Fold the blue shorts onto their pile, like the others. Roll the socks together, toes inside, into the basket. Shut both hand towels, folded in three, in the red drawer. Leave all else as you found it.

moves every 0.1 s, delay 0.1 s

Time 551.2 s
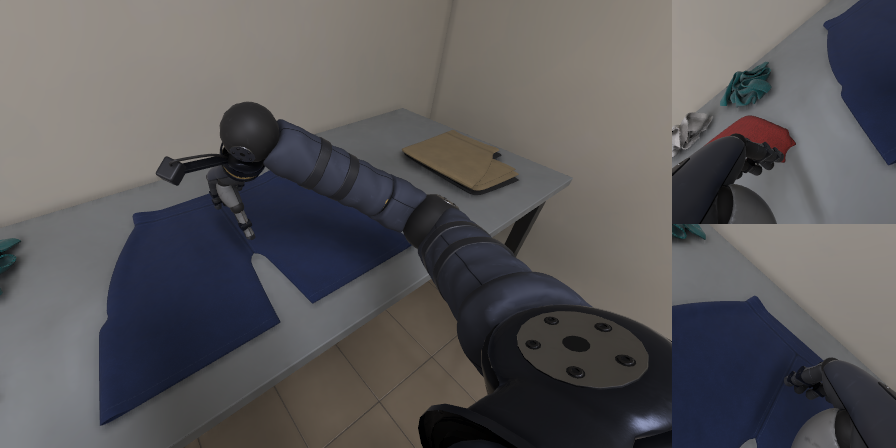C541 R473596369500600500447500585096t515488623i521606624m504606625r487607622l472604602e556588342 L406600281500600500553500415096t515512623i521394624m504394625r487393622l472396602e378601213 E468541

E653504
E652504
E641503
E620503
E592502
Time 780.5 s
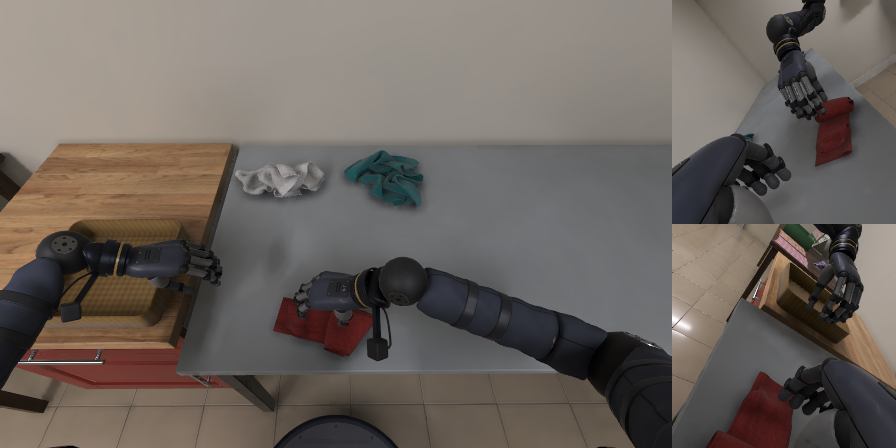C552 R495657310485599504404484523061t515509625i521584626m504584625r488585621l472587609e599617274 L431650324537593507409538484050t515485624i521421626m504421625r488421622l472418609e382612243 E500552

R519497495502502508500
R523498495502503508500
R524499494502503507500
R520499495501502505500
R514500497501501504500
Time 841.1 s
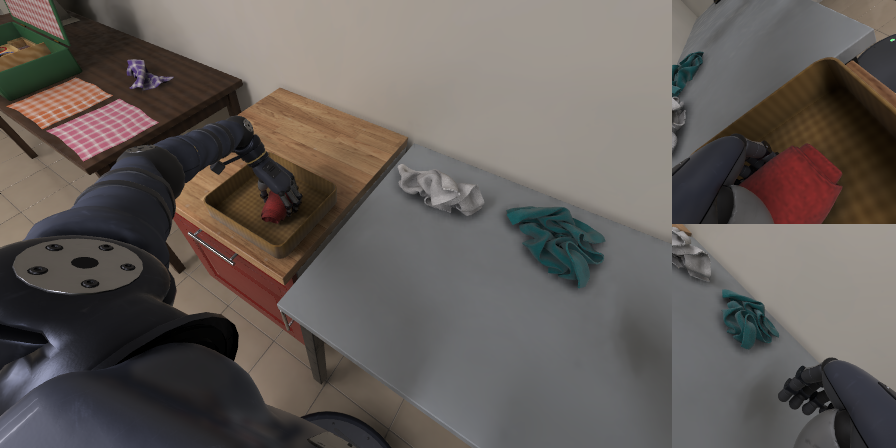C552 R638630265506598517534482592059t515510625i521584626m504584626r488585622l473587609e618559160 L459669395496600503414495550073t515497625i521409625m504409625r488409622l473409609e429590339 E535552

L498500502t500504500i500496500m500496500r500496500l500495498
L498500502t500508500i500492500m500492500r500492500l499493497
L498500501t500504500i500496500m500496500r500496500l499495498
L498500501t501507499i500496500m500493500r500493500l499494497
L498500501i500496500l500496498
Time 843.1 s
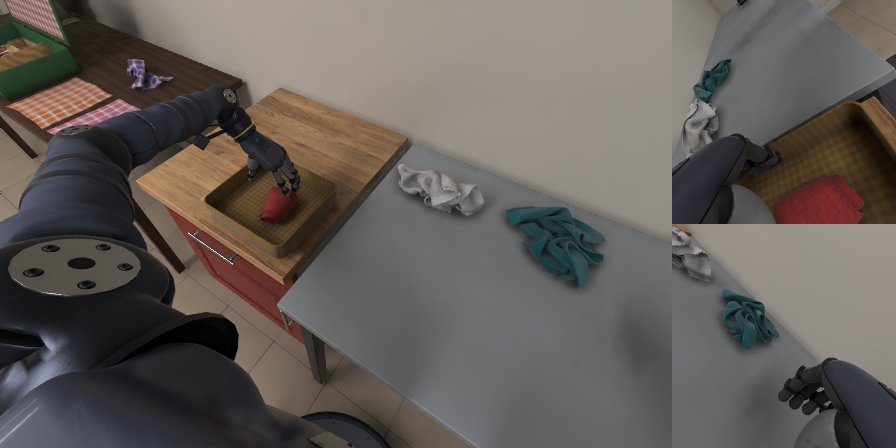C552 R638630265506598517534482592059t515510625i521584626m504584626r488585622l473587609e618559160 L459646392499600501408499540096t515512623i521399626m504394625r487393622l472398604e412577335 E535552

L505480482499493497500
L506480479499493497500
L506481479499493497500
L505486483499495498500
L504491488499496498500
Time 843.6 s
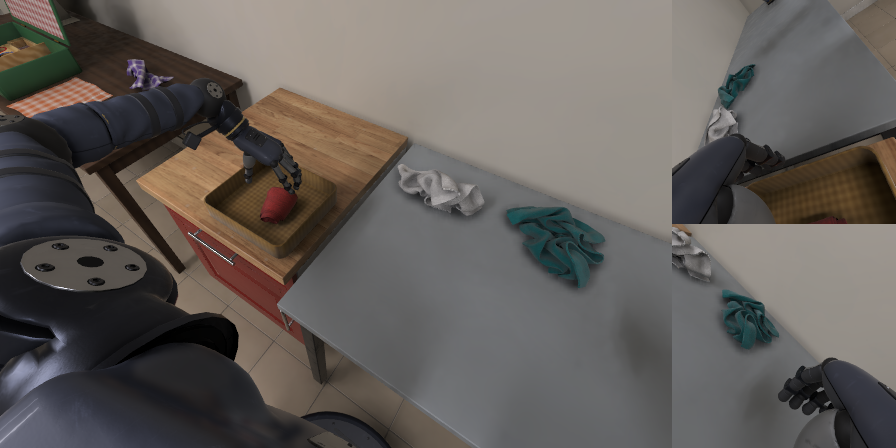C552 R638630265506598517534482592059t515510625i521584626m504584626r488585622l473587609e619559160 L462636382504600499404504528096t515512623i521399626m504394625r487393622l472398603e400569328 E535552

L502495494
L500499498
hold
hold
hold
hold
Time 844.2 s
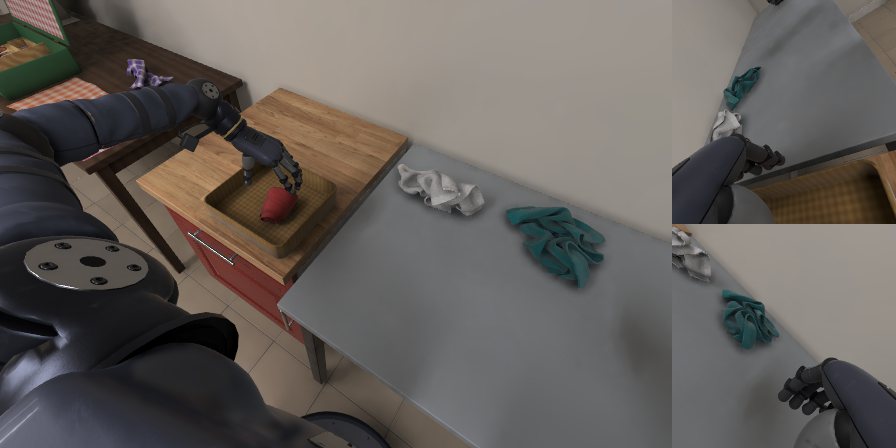C552 R638630265506598517534482592059t515510625i521584626m504584626r488585622l473587609e618559160 L462635380505600499404505526096t515512623i521398626m504394625r487393622l472397603e398567326 E535552

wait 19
E491498
E468494
E436487
E407482
E393479
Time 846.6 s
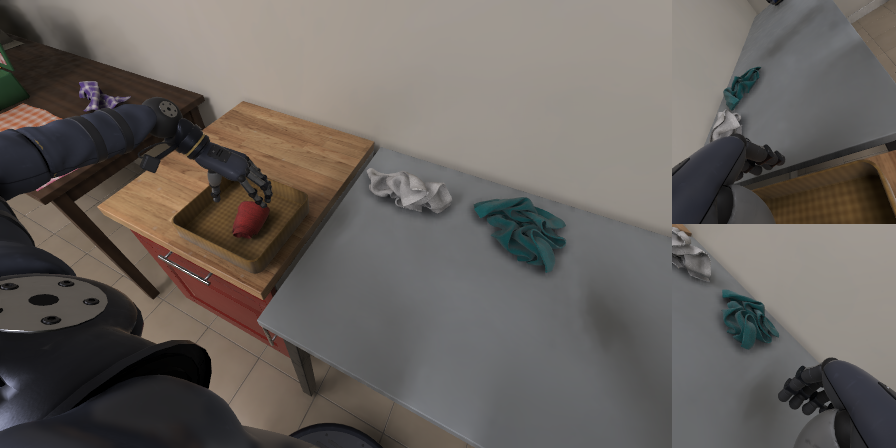C550 R627630294502598517513482598059t515510625i521584626m504584626r488585622l473587609e632560188 L430635368505600500400505504096t515512623i521398625m504394625r487393622l472397603e380568301 E522549

E399480
E424485
hold
hold
hold
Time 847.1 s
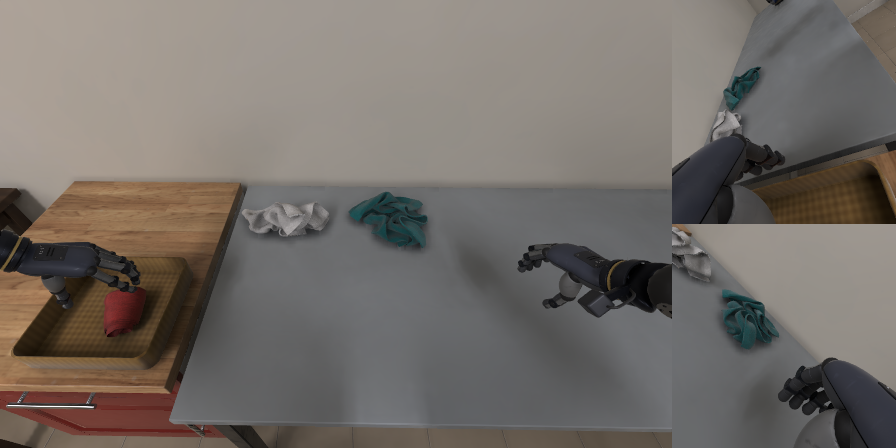C545 R595632337495598517476482595059t515510625i521584626m504584626r488585622l473587609e639561239 L385637333505600502406505467096t515512623i521398625m504394625r487393622l472397603e363569252 E501545

hold
hold
hold
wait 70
E503500
E520506
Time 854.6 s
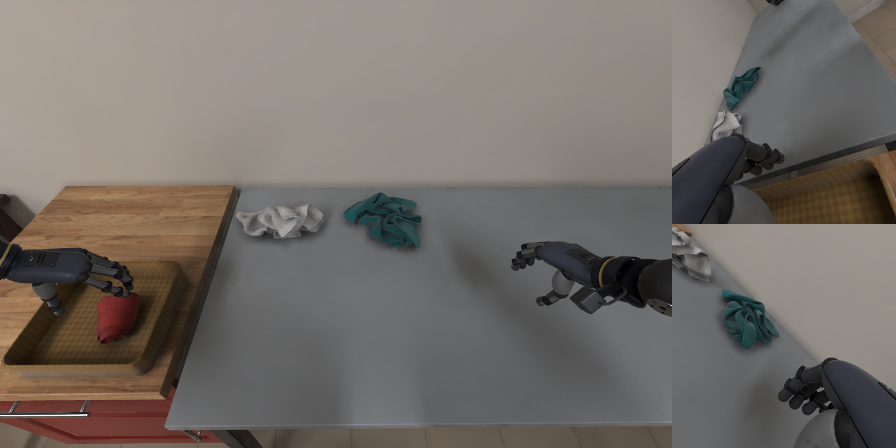C545 R594632338495598517475482595059t515510625i521584626m504584626r488585622l473587609e638561240 L384637331505600502406505466096t515512623i521396625m504394625r487393622l472397603e363570250 E500545

E550515
E584525
E611533
E627538
E627538
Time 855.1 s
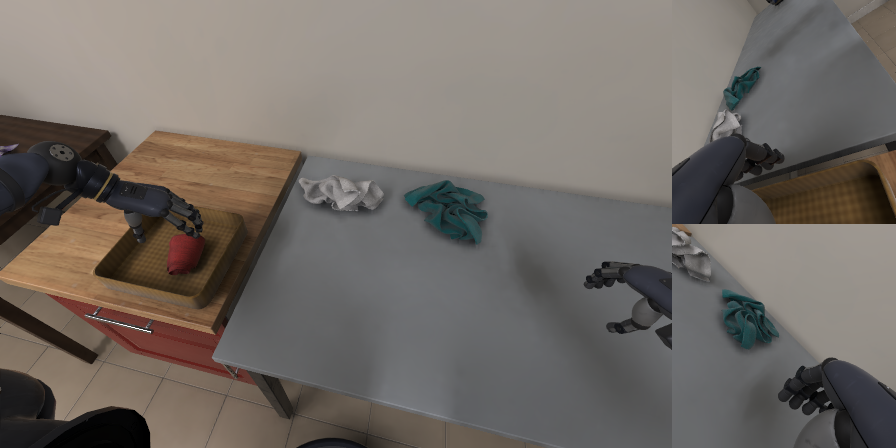C552 R626630297502598517511482598059t515510625i521584626m504584626r488585622l473587609e632559190 L428635367505600500400505503096t515512623i521396625m504394625r487393622l472397603e379567300 E521551

E611533
E580524
E545514
hold
hold
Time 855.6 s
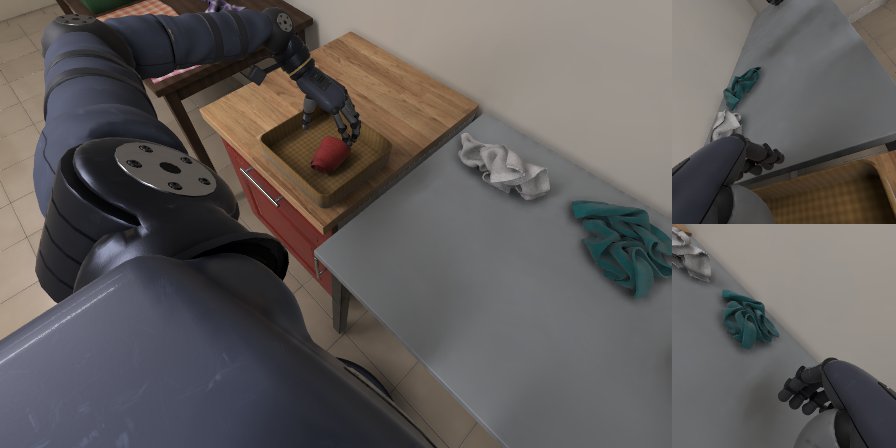C560 R642627231510598515556482581059t515510625i521584626m504584626r488585622l473587609e597556134 L500632386505600498413505549096t515512623i521396625m504394625r487393622l472397603e425565350 E549560

hold
hold
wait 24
L502500500
L505499499500501499500
L509498498500501498500
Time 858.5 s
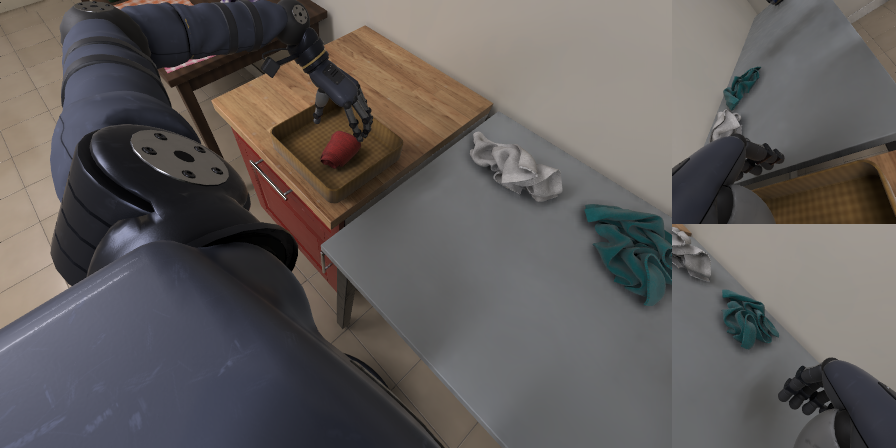C560 R642627229510598514557482581059t515510625i521584626m504584626r488585622l473587609e596556133 L503632386505600497414505551096t515512623i521396625m504394625r487393622l472397603e427565351 E550560

L514498496500502497500
L519497495500502495500
L523497494500502494500e507511502
L526496492499503493500e510518502
L529495491499503492500e510518501
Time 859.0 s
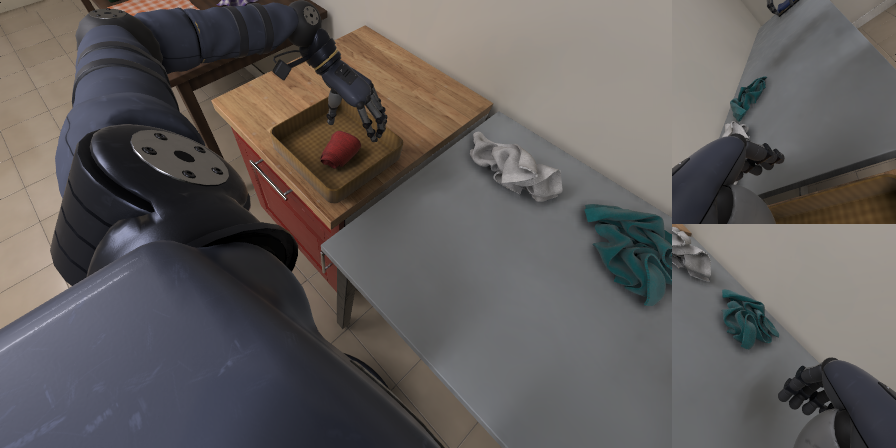C560 R642627229510598514557482581059t515510625i521584626m504584626r488585622l473587609e596556133 L513631384513599497417513554096t515512623i521396625m504394625r487393622l472397603e430571352 E550560

L530494491499502491500e510519500
L531492489499502490500e510521499
L531491489498501489500e510523497
L530491490498500487500e510526495
L527490490497499487500e510529493
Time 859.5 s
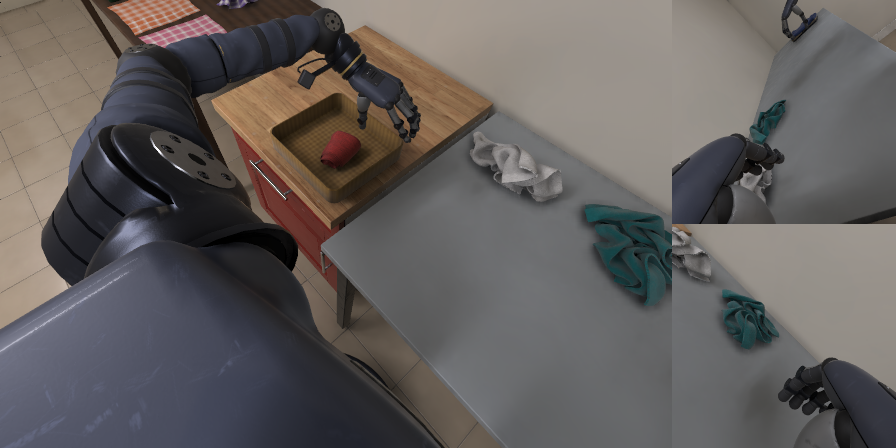C560 R642627229510598514557482581059t515510625i521584626m504584626r488585622l473587609e596556133 L530626378531595493423530556096t515512623i521396625m504394625r487393622l472397603e436583351 E550560

L523489492496497486500e508530490
L519489495496495486500e506531487
L514490498495494486500e505532484
L507491502495492486500e504533480
L499493506495490486500e502533476
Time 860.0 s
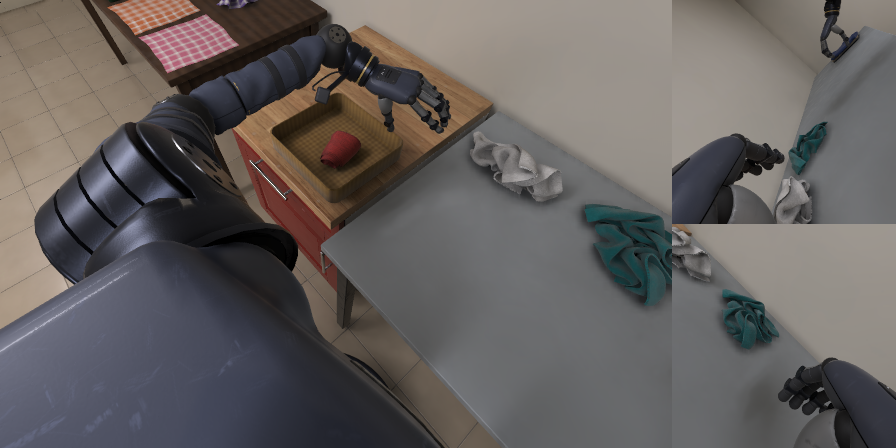C560 R642627229510598514557482581059t515510625i521584626m504584626r488585622l473587609e596556133 L542620375556582490430554547096t515512623i521396625m504394625r487393622l472397603e440600343 E550560

L491496510494488487500e500533473
L483499514494486488500e498531470
L475502517494484489500e496529467
L467507518494483490500e494526465
L458512518494481492500e493524463
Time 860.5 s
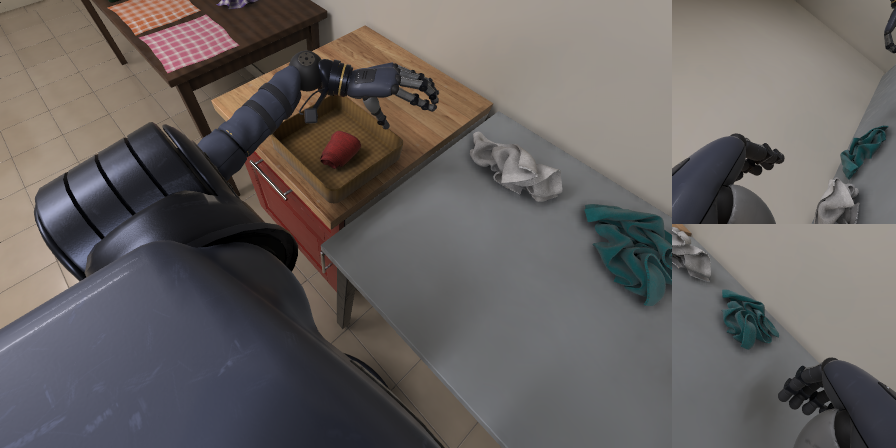C560 R642627229510598515557482581059t515510625i521584626m504584626r488585622l473587609e596556133 L534619382575566499436573521096t515512623i521396625m504394625r487393622l472397603e438617326 E550560

L450515518494480494500e492521461
L443518516494480495500e491518460
L438520512495480497500e490514460
L434521508495479499500e490511460
L431521504495479500500e490508460
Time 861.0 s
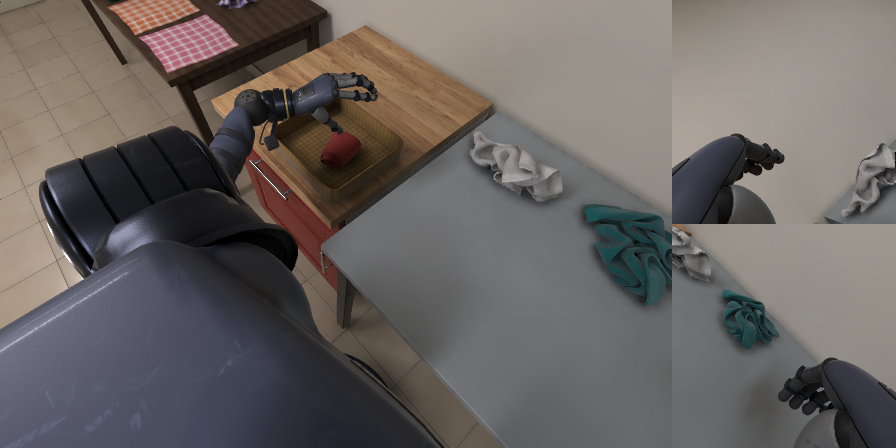C560 R642627229510598514557482581059t515510625i521584626m504584626r488585622l473587609e596556133 L507627391578560519441580492096t515512623i521396625m504394625r487393622l472397603e434625308 E550560

L430521499496480501500e490505462
L431520495496481502500e491502464
L433517492496483503500e492501467
L437514489497484503500
L442511487498485504500
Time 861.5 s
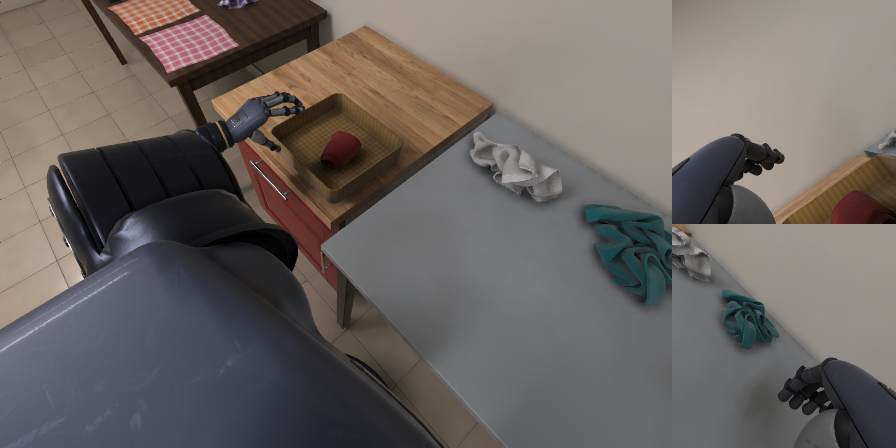C560 R642627229510598515557482581059t515510625i521584626m504584626r488585622l473587609e596556133 L464639390564564543448577462096t515512623i521396625m504394625r487393622l472397603e428627284 E550560

L448509486498487504500
L455507486498489504500
L463505487498491503500e498498483
L472503489498493502500e500498488
L481502492499495502500
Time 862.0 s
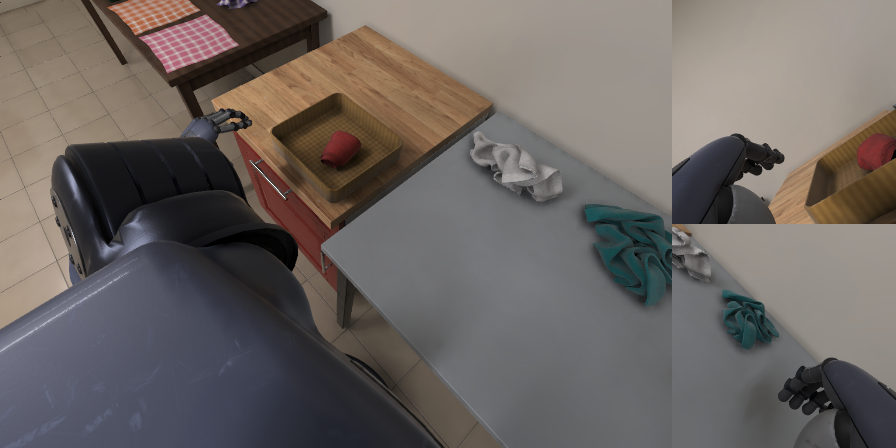C560 R642627229510598515557482581059t515510625i521584626m504584626r488585622l473587609e596556133 L440643384550569553453572449096t515512623i521396625m504394625r487393622l472397603e425626274 E550560

L489501496
L496501498
L499500500
hold
hold
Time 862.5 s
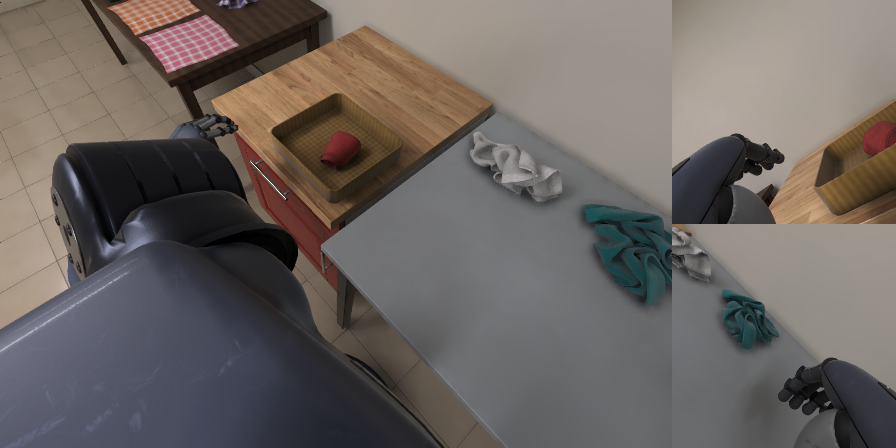C560 R642627229510598514557482581059t515510625i521584626m504584626r488585622l473587609e596556133 L434644381546570554454571446096t515512623i521396625m504394625r487393622l472397603e425625271 E550560

hold
L500501500
R500499500e499501499 L500503500e500504499
Re499503499 L501506500e500507499
Re498505498 L500509500e500509499
Re498506498 L500511500e500511500
Re498507498 L500513500e500514500
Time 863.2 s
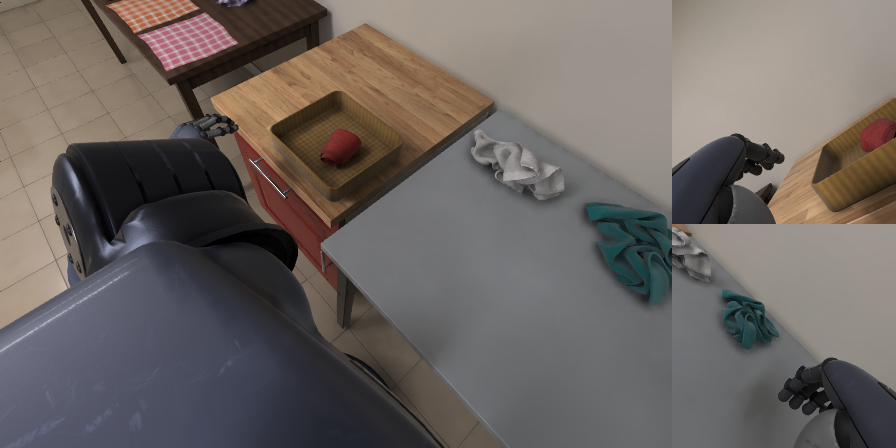C560 R642624229510598515557482580059t515510625i521584626m504584626r488585622l473587609e595555132 L434644381546571554454571446096t515512623i521396625m504394625r487393622l472397603e425626271 E550560

Re497508498 L500515500e500516500
R500499500e497510498 L500517500e500518499
Re497511497 L500519500e500520499
Re497513498 L500520500e500521500
Re497513498 L500520500e500521500
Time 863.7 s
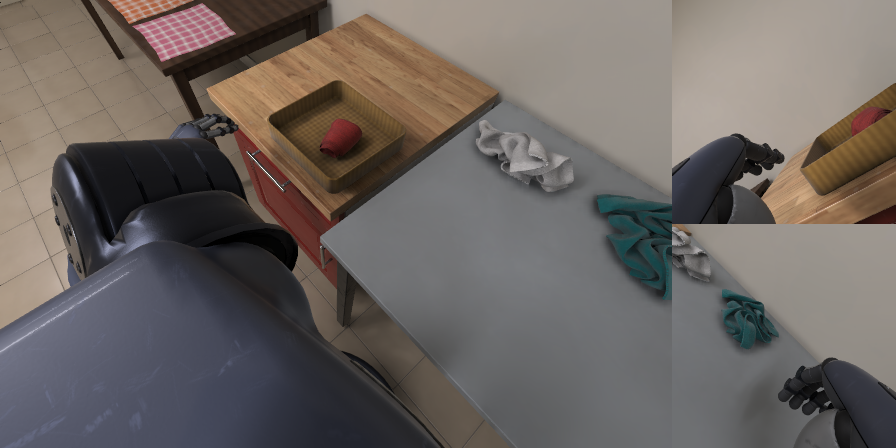C560 R642614229510598514557482580059t515510625i521584626m504584626r488585622l473587609e594551131 L434644381546570554454571446096t515512623i521396625m504394625r487393622l472397603e425626271 E550560

Re497514498 L500521500e500520500
Re497514498 L500521500e500520500
Re497515498 L500520500e500520500
Re497515498 L500518500e500519499
R500500500e498514499 L500516500e499517499
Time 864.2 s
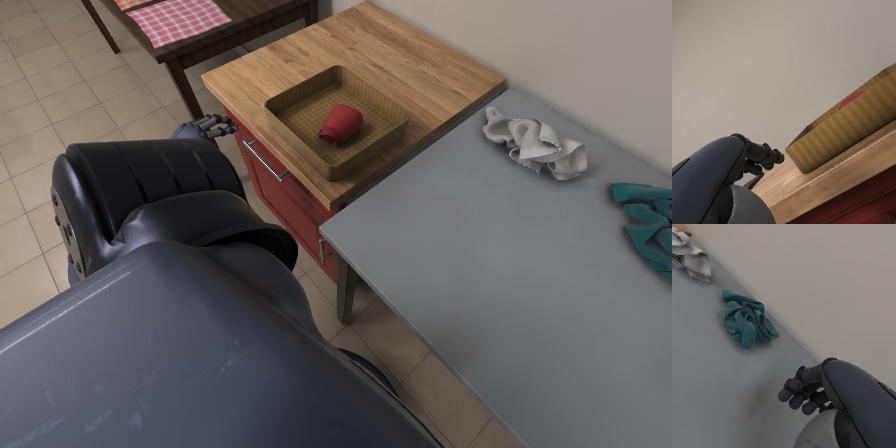C560 R642603229510598514557482581059t515510625i521584626m504584626r488585622l473587609e592548130 L434644381546570554454571446096t515512623i521396625m504394625r487393622l472397603e425626271 E550560

Re499513499 L499515500e500515499
Re499512499 L500513500e500513500
Re499510500 L500511500e500511500
R500501500 L500508500e500508500
L500505500e500505500
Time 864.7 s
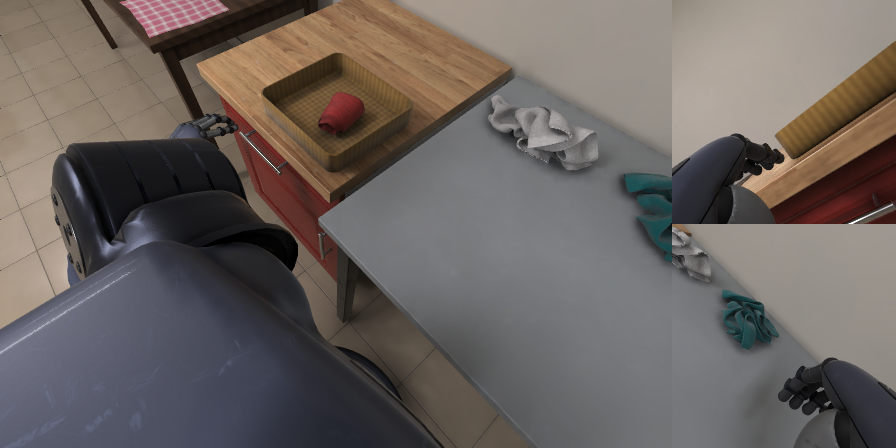C560 R642596229510598515557482580059t515510625i521584626m504584626r488585622l473587609e591546130 L434644381546570554454571446096t515512623i521396625m504394625r487393622l472397603e425625271 E550560

hold
hold
hold
hold
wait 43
L501502501t500498501i500499500m500502500r500502500l500499500
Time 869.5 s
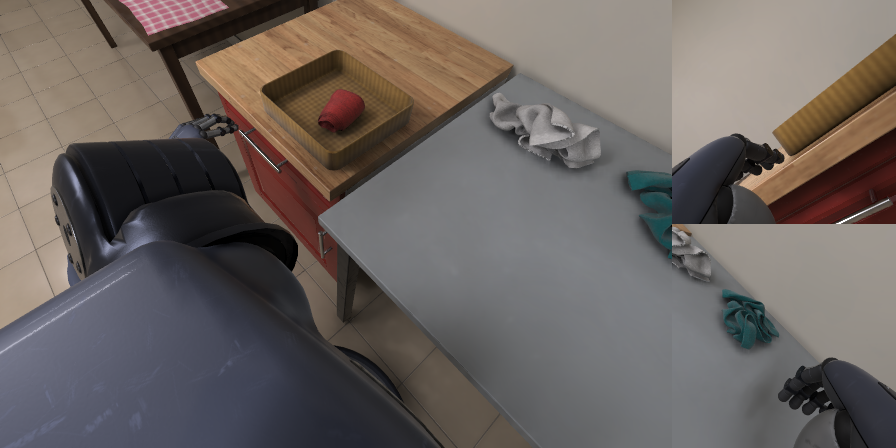C560 R642595229510598514557482580059t515510625i521584626m504584626r488585622l473587609e591546130 L434644381546570554454571446096t515512623i521396625m504394625r487393622l472397603e425625271 E550560

L502504503t500495502i500503501m500504500r500504500l500502501
L503506504500501500500m500505500r500505500
L504508505t500491502m500501500r500505500l500503502
L505509506501501499500t500497500i500501500m500503500r500502500l500499500
L505510506501501499500t500497500i500506500m500505500r500504500l500503502
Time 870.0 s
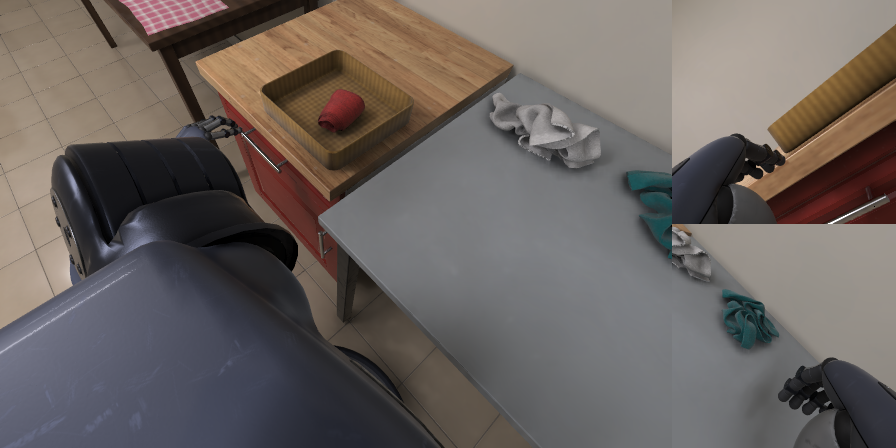C560 R642595229510598515557482580059t515510625i521584626m504584626r488585622l473587609e591546130 L436647384547570554454572447090t515504625i521399626m504398625r488399622l472399604e427626274 E550560

L506510507500502499500t500498499i500509499r500504500
L506510507500502500500t500493499i500506499m500508500r500508500l500507503
L505509506501501500500t500495500i500499500m500502500
L505509506501501500500t500487501i500505501m500506500r500508500l500507503
L506510507501502499500t500496500i500505500m500503500r500502500l500509502
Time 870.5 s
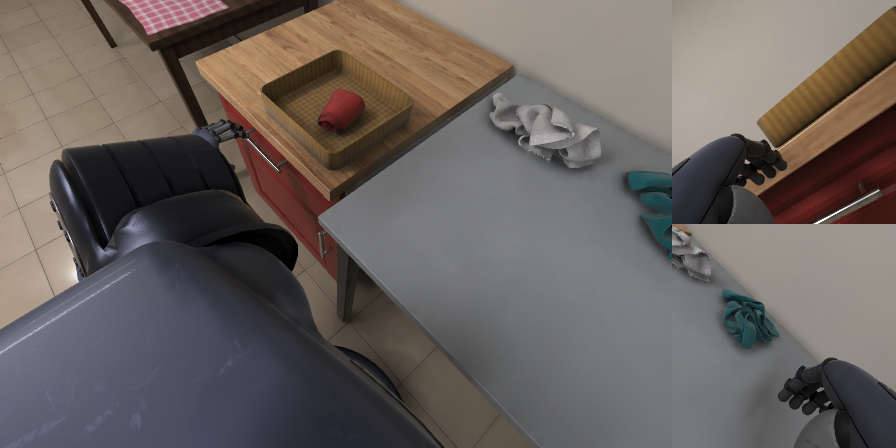C560 R642595229510598515557482580059t515510625i521584626m504584626r488585622l473587609e591546130 L439653387549569553453573450074t515496625i521407626m504406625r488409622l472407608e429628279 E550560

L506510507t500493500i500510500m500512500r500508500l501509501
L506510506500501500500t500493499i500509499m500512500r500510500
L506509506500501500500t500494500i500511500m500512500r500512500l500505500
L506509507501502499500t500498500i500501500m500501500r500506500
L506509507t500489499i500505500m500503500r500505500l500506500
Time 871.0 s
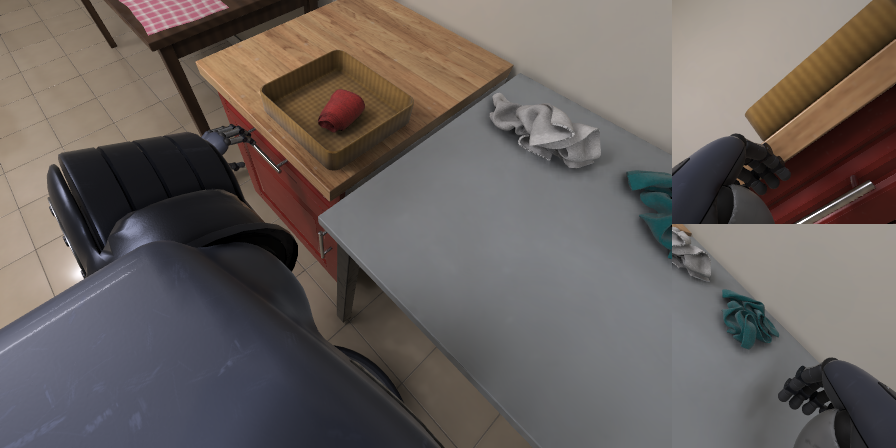C560 R642595229510598515557482580059t515510625i521584626m504584626r488585622l473587609e591546130 L442658391552567553453574452050t515486625i521421626m504421625r488422622l473419609e431629285 E550560

L506509507t500498500m500504500l500503500
L507510506t500496500i500505500r500504500l500504500
L507509507t500498500m500501500
L506509507t500489498i500505499m500502499
L507508507t500498500i500502500m500503500l500501500
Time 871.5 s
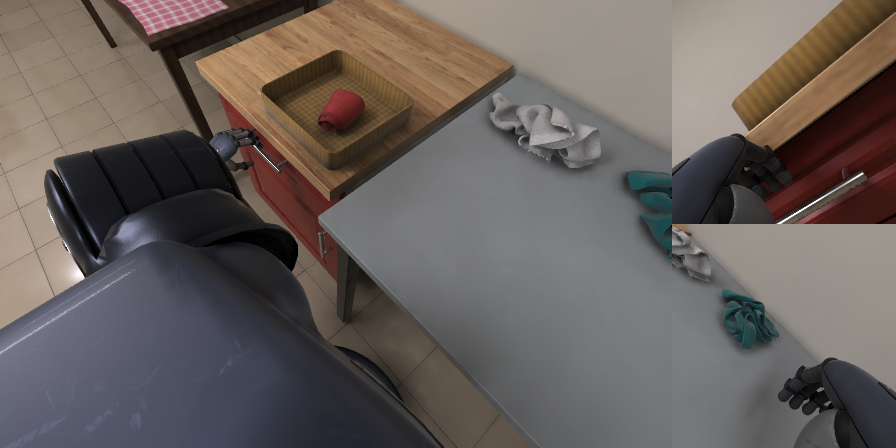C560 R642595229510598515557482580059t515510625i521584626m504584626r488585622l473587609e591546130 L446663395552567552453574452037t515478624i521426625m504424625r488426622l472424609e434630290 E550560

L507508507t500497500i500503500m500502500l500501500
L506508506t500504501i500500501m500502500
L506507505m500501500
L505506504i500499500
L503504504
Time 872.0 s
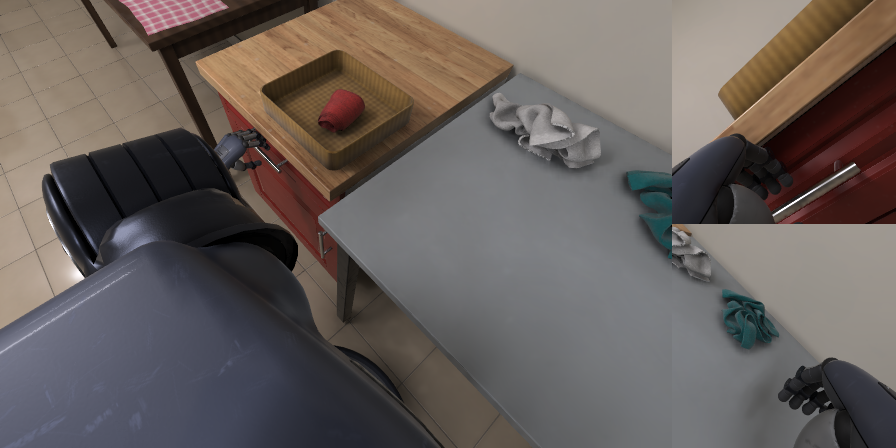C560 R642595229510598514557482580059t515510625i521584626m504584626r488585622l473587609e591546130 L450667398552567552453574452036t515479624i521428626m504427625r488426622l472425609e436630294 E550560

L501502502
hold
Lt500496500i500505500m500504500r500505500l500504500
Lt500495500m500505500l500505500
L500500500i500505500m500505500r500506500l500505500
Lt500496500i500506500m500505500r500506500l500505500
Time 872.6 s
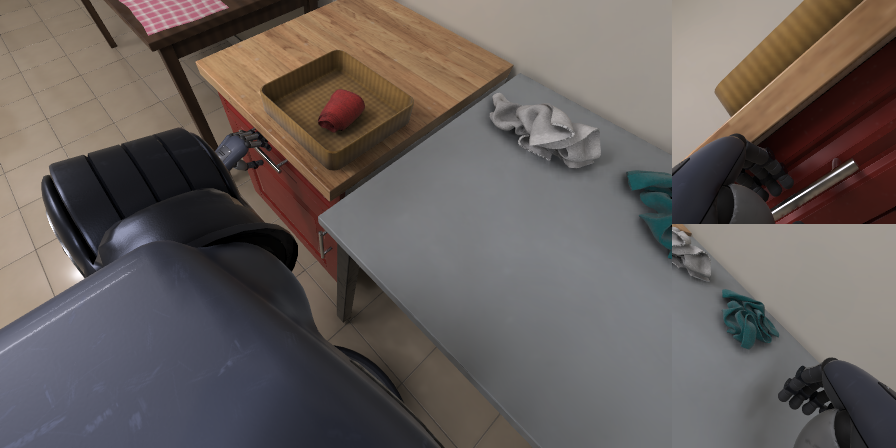C560 R642595229510598514557482580059t515510625i521584626m504584626r488585622l473587609e591546130 L450668398552567553453574452028t515475624i521432626m504431625r488431622l472429609e437630295 E550560

Lt500496500i500505500m500505500r500506500l500505500
Lt500496500i500506500m500505500r500506500l500505500
Lt500496500i500506500m500505500r500506500l500505500
Lt499496500i500506500m500505500r500506500l500505500
Lt499496500i500506500m500505500r500506500l500505500
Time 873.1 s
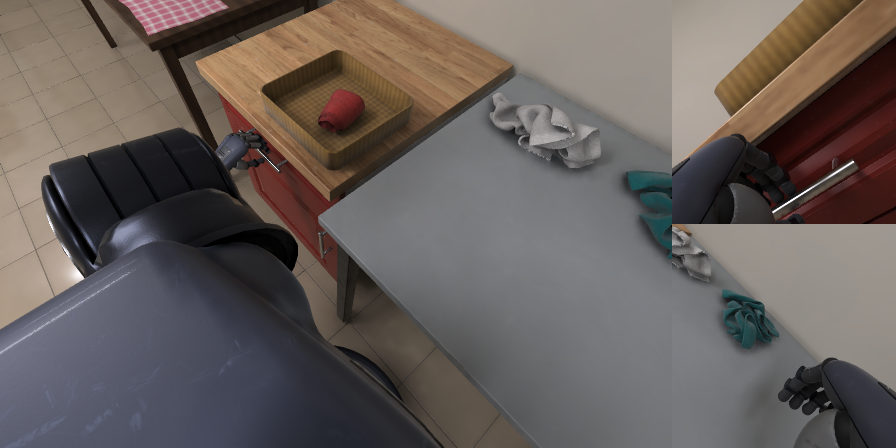C560 R642595229510598514557482580059t515510625i521584626m504584626r488585622l473587609e591546130 L450668398552567553453574452016t516470624i521439626m504438625r488439622l472436609e437630295 E550560

Lt500495500i500506500m500505500r500501499l500505500
Lt500495500i500502500m500501500l500505500
Lt501493498i500505498m500502499r500503499l501507500
Lt502480492i499512495m500505497r500503499
Lt504469485i499519491m501510495r501505498
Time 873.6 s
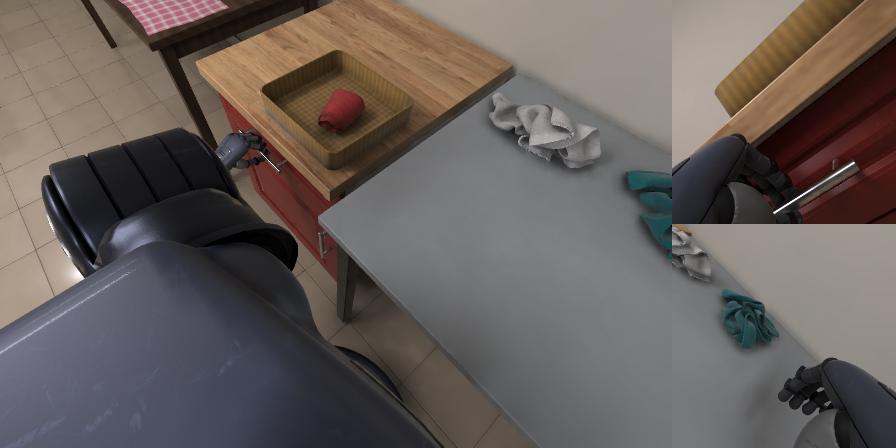C560 R642595229510598515557482580059t515510625i521584626m504584626r488585622l473587609e591546130 L450668399552567553453574452008t515466625i521444626m504442626r487441622l472445609e437630295 E550560

Lt504467483i499521490m501511495r501506498
Lt504467484i498521490m501511495l500501500
hold
Li499521490
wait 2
L497500497
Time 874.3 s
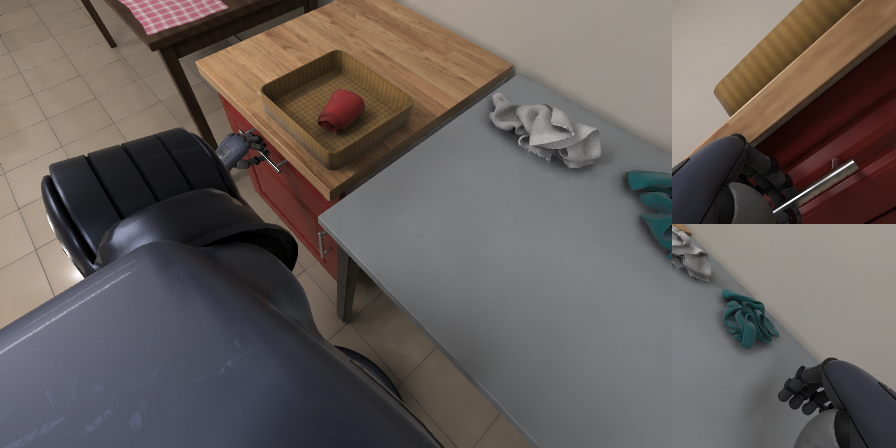C560 R642595229510598514557482580059t515510625i521584626m504584626r488585622l473587609e591546129 L450668399552567553452574453005t515464624i522445626m505443625r488442622l473448609e437630295 E550560

L494500495
L490500491
L486500488
R499499500 L481500484t504468483
L479499482
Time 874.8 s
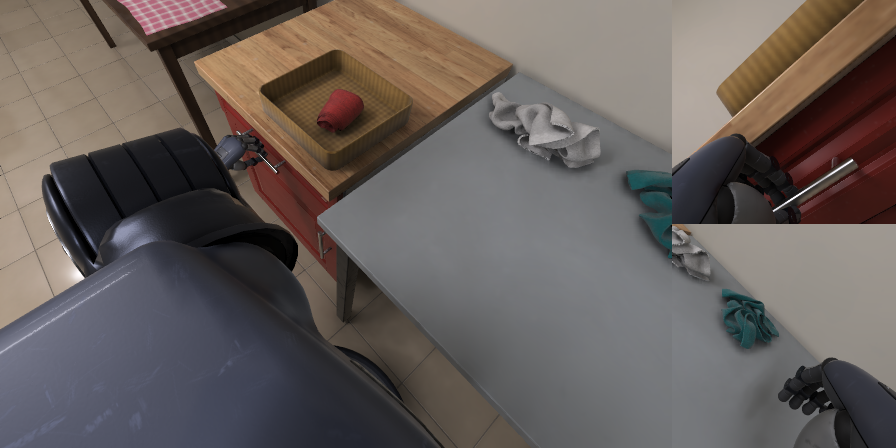C560 R642595229510599514557483581059t515510625i521584626m504584626r488585622l473587609e591546129 L447668396552567553452574453005t515463624i522443626m505441626r487440622l473448609e435630292 E550560

L479499482
L483499486
R500500500 L486499489t505466483i498520491m500510496r500505498
R500500499 L487499489
L485499488
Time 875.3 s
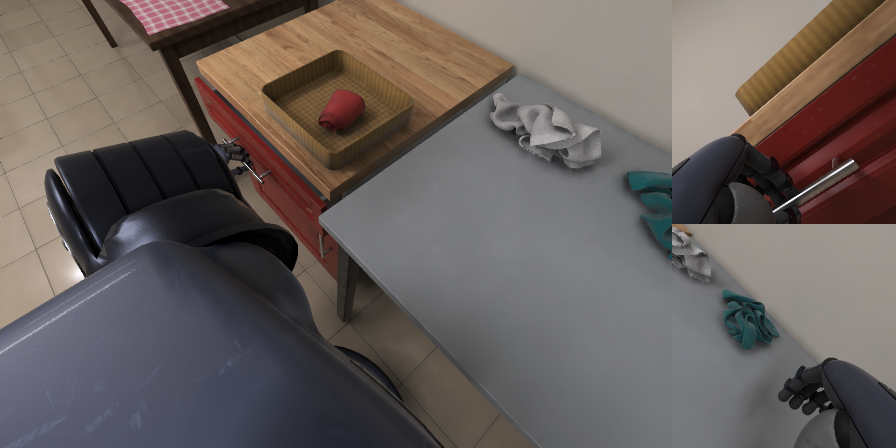C560 R642595229510598514557483580059t515510625i521584626m504584626r488585622l473587609e591546129 L438668388552567553452574453005t515464624i518444626m504442626r487441622l473448609e431629288 E550560

L483499488
L483499488i503522491
L483499488
L483499488e490495493
L484499487
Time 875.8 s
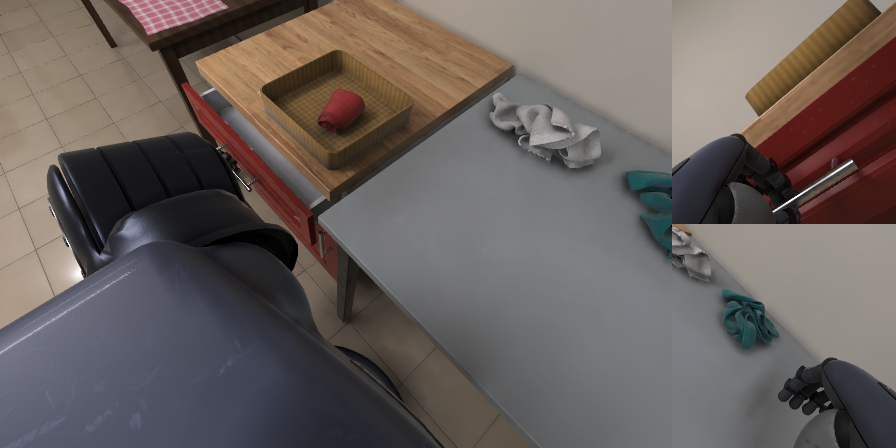C560 R642595229510598514557483581059t515510625i521584626m504584626r488585622l473587609e591546129 L430668382552567553452574453005t515464624i521444626m504442626r487441622l473448609e428627284 E550560

L484499487t504466483i498520491m500510495
L484499487
L485499488
L484499488i501521490
L483499488
